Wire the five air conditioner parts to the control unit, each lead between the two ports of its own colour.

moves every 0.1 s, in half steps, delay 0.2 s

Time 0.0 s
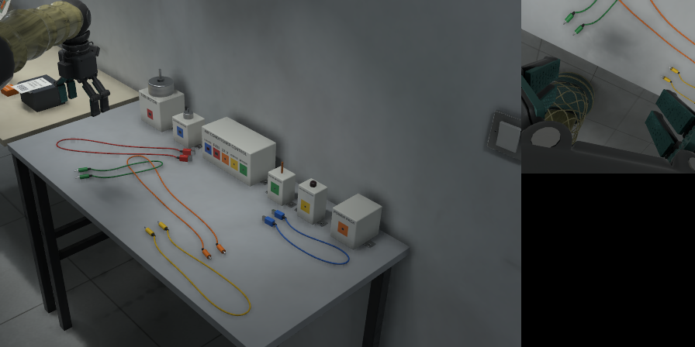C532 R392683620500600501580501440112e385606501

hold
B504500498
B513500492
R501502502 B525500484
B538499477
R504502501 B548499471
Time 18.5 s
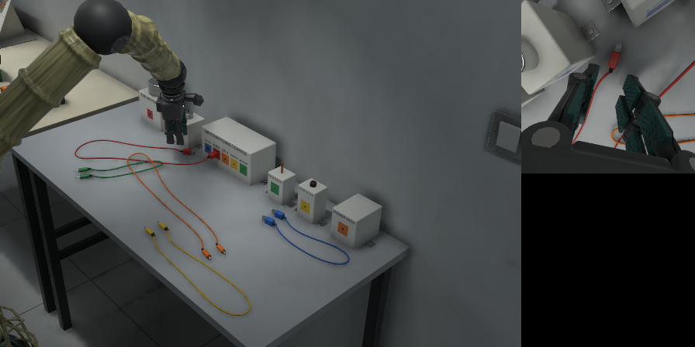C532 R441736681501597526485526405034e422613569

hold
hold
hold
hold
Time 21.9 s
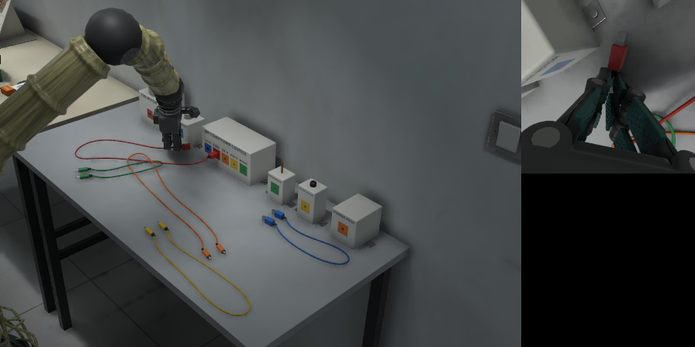C532 R437743684494596527497527404006e427620571

R487500501457458492500
R487498501458456488500
R487498501456456485500e452508588
R489500501457456482500e446506588
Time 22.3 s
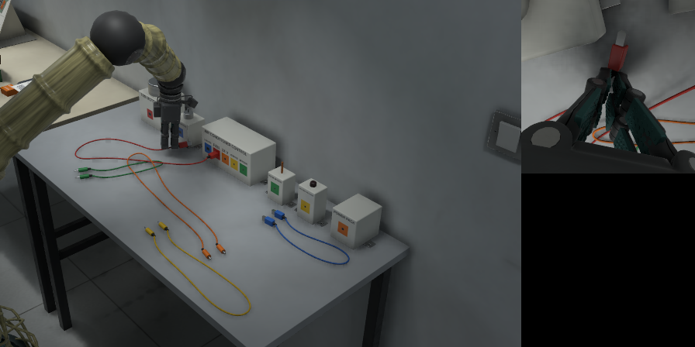C532 R434742683495600493528495404006e422624587

R491502502460458478500e437500584
R492506500467462478500e440498572
R492512500474470480500e450502558
R496518499487482488500
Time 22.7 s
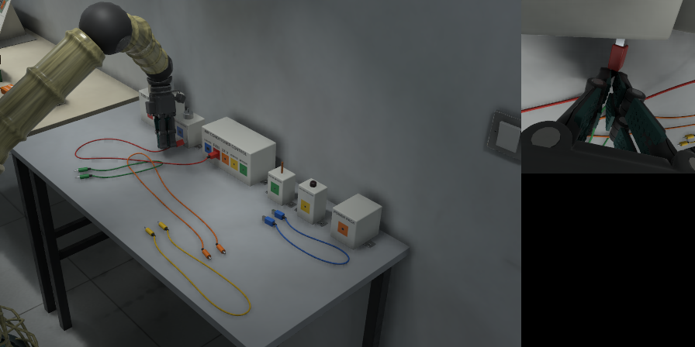C532 R432743684515593466553463424006e411625604

R498522501495494495500
R499516502
R497512503500500500500
R497508503508500509500
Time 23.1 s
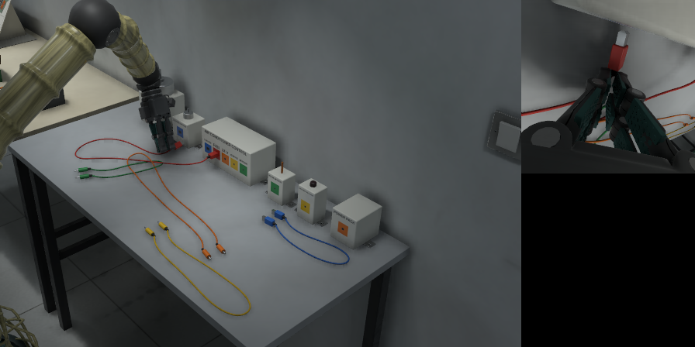C532 R431747684526588460558452434006e407626610

R497506503514500516500
R498506501519502522500
R497506503522502525500
R497508503522500525500e561518440
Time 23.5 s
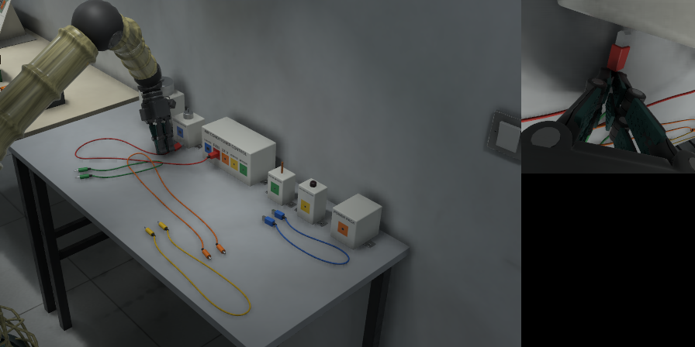C532 R431747684519592466561461431006e413626604

R498508501520500524500e558524442
R498508501519502522500e553524446
R498510501517502521500
R498510501513500520500
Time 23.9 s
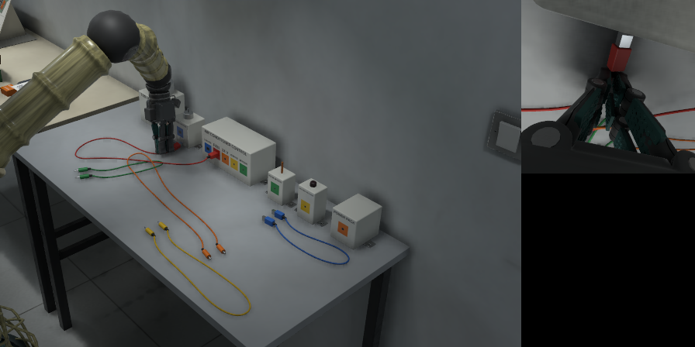C532 R430748685503598481565484426006e424630592

R498512499510500515500
R498512499505500510500
R498508499
R498502501
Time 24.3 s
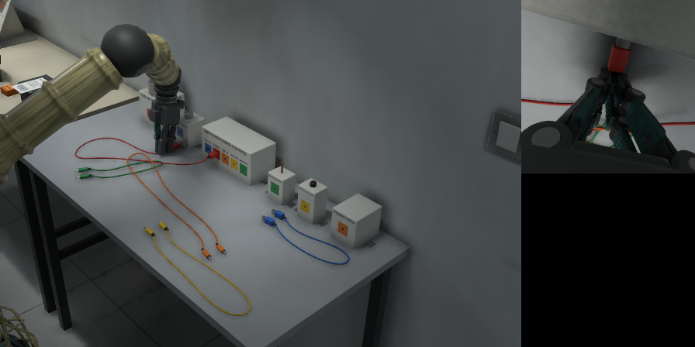C532 R431748685491599491566499425006e431633585

R498490501
R498468499
R498450499
R490444505e491478489
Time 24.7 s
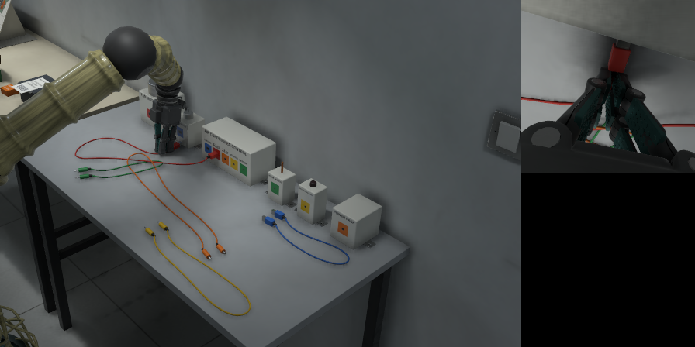C532 R430746685490599491566500425006e430632584

R481450515e487482501
R460464530496498499500e476486524
R437476546e465490548
R419486558494498500500e459496563
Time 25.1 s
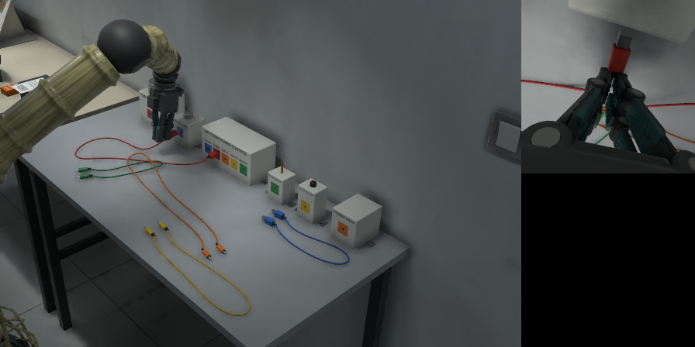C532 R427735687490599491566500425006e426628585

R413492563494498500500e454500572
R413496565494500500500e452504572
R415496563496500501500e453508570
R432502555496498501500e460514561
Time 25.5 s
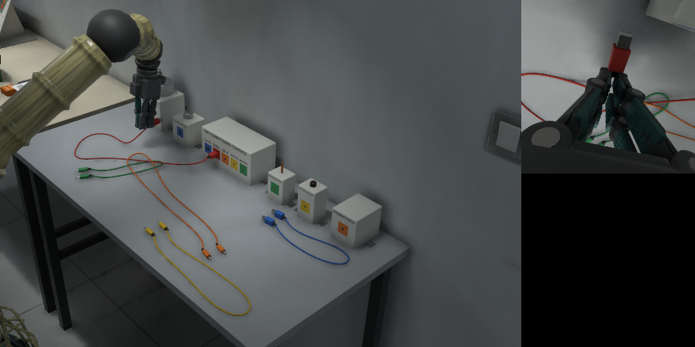C532 R410732700490598486567496426006e417628600

R458512546e471520550
R486522535e485526537
R505526526500500500500e497528526
R512520516
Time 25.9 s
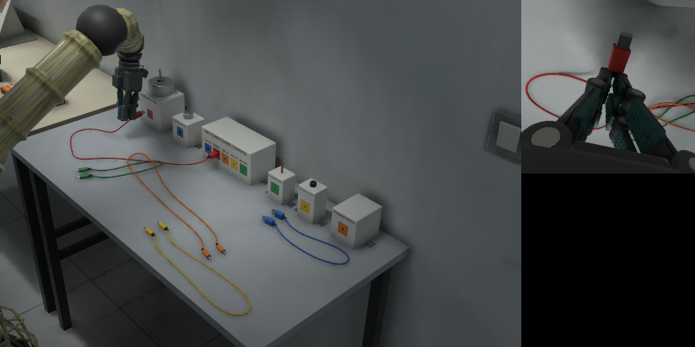C532 R397734712490598483568494427006e410632612

R510514509
R505506504
hold
hold
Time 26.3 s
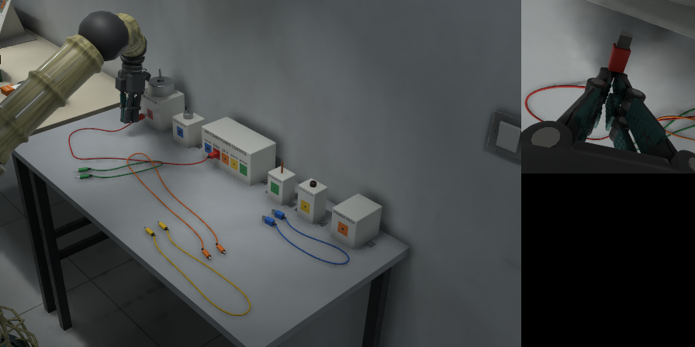C532 R399738715490598482568494427006e410635614

R500500500
hold
R499502504502504499500
R500504508505506497500
R504506514505508497500
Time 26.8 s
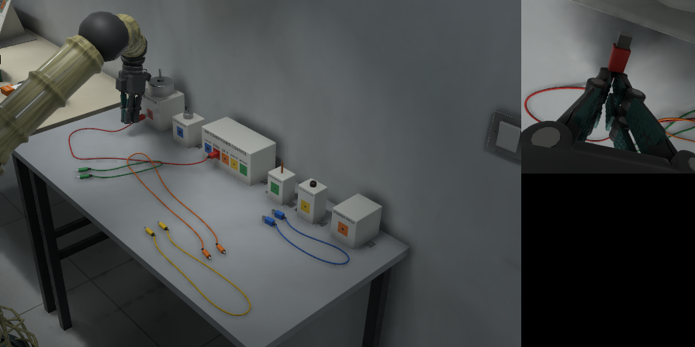C532 R399738715490598484567494426006e410635614

R508506517502508499500
R507504512502506499500
R504502507
R503498503499500498500
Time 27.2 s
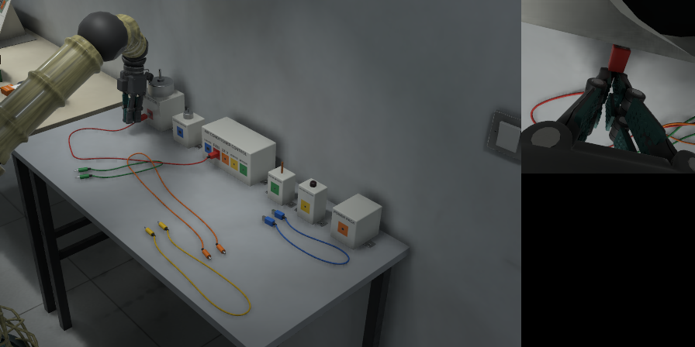C532 R401739718491599486563495422006e409636616

R503498503495498495500
R503498505495498488500
R503498503496498484500
R503496503494496484500
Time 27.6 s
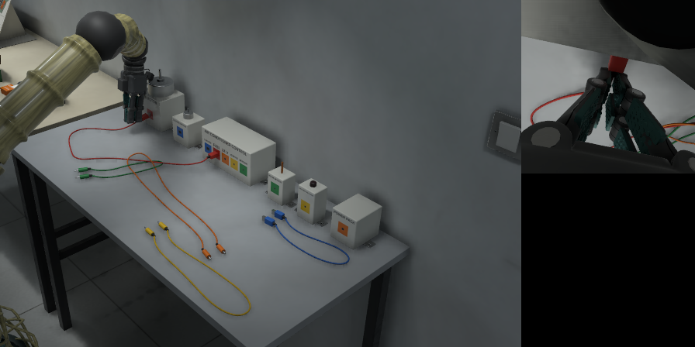C532 R401739719495599484563491423006e406635618

R505496504496492486500
R505496504501490490500e491494504
R506496502506490493500
R506498502507494498500
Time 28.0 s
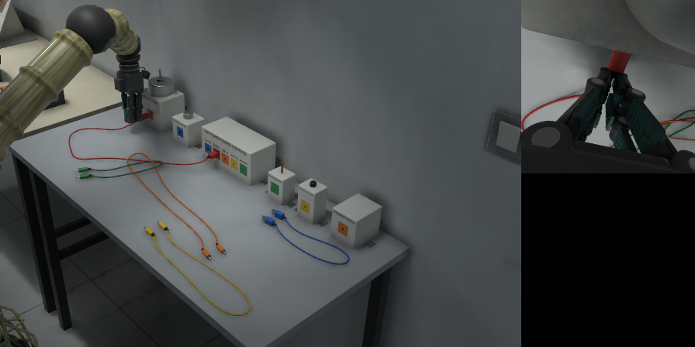C532 R401739719505598481566483427006e401633621

hold
R501498502
hold
hold
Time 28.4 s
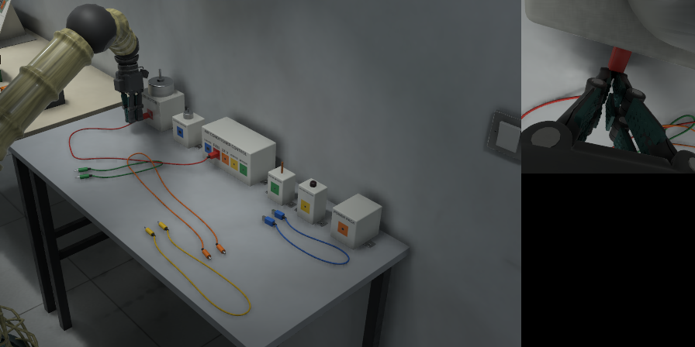C532 R402739719506598484567484428006e402632619

R505498504
R509498507
R511498512
R515500515
R515500513
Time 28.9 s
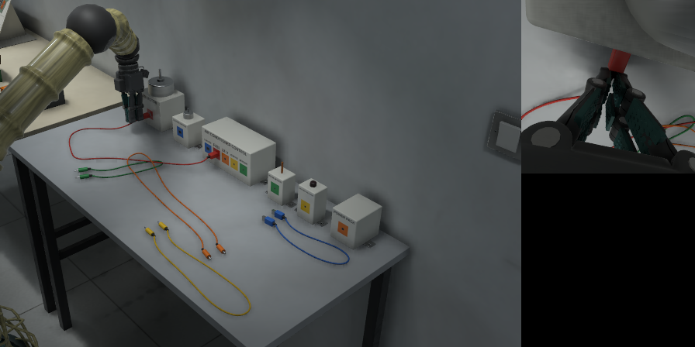C532 R402739720506598484567484428007e402633620

R515500513
hold
hold
R512500510
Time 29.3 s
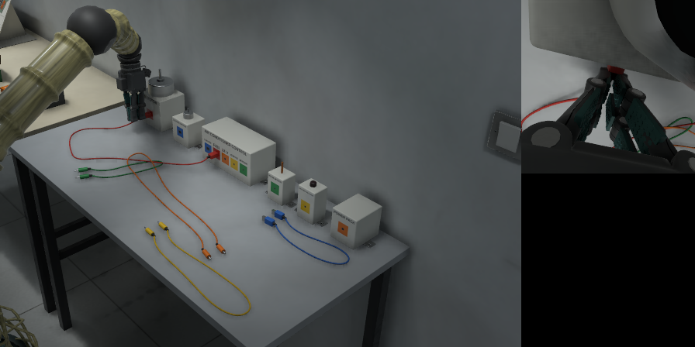C532 R403738721506598483567484428007e402634621

R514500510
hold
R513500512
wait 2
R507500504
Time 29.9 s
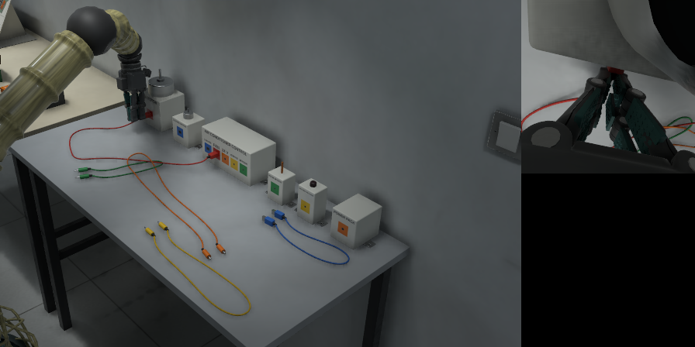C532 R403738721505598483567484428007e402634621

R501500498
R499500498
hold
hold
R500500500500500500513
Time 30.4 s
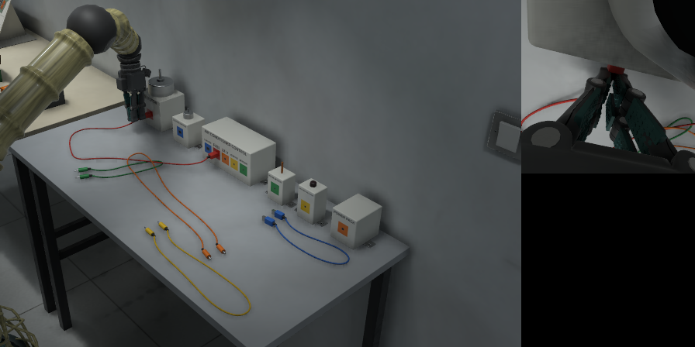C532 R403739721506599484567484428007e402633620

hold
hold
hold
R498494499
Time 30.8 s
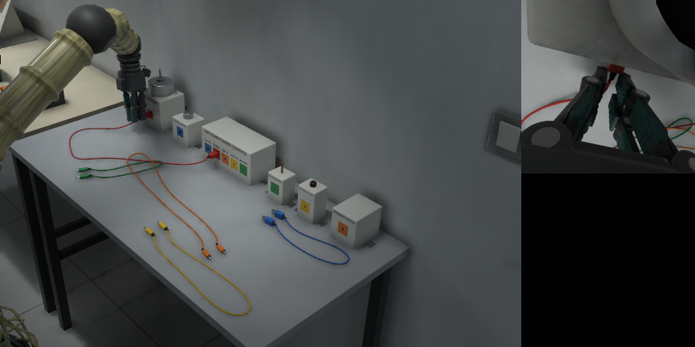C532 R403739721507599484567484428020e402633620

R494486498
R496474493500498500500
R502464484500494500500
R522466467500488500500e524476461
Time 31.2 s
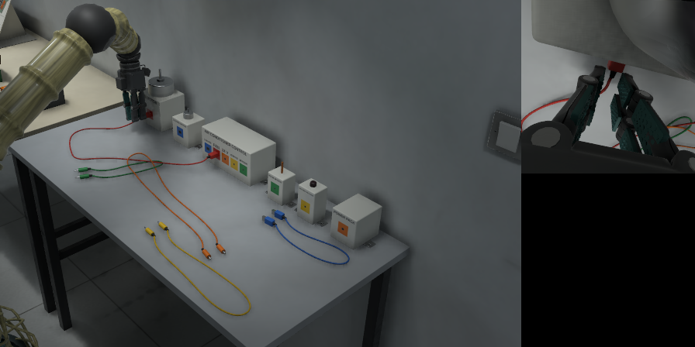C532 R403737720506599484568484428020e401631619

R547480445500480500500e544478442
R568490428499472502503e552478427
R577494420501468502503e557482418
R580498417502468501500e558486415
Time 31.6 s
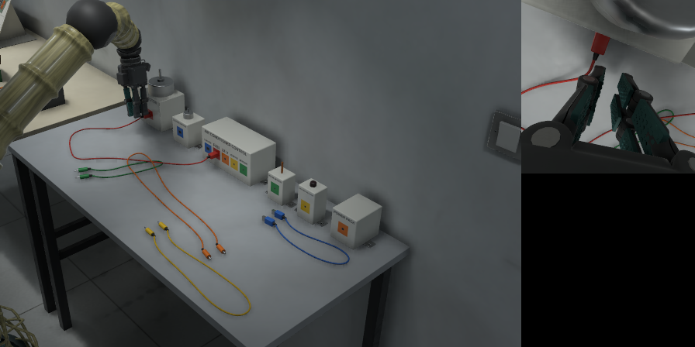C532 R410731711508599485576484437020e409626607

R582500417500468500500e558492415
R582498417499468502500e554494413
R580498417499468502500e551498410
R580498417500468500500e549502410
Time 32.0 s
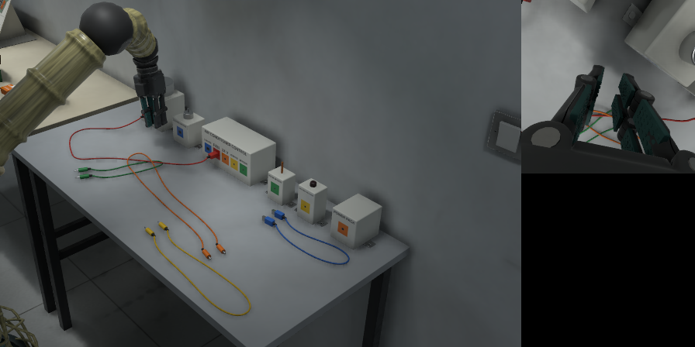C532 R428731693511599489589485457023e421623588

R581498419500468500500e547506409
R581498419499468502503e543510408
R580500417499468502500e540514405
R579498419500468500500e537516407
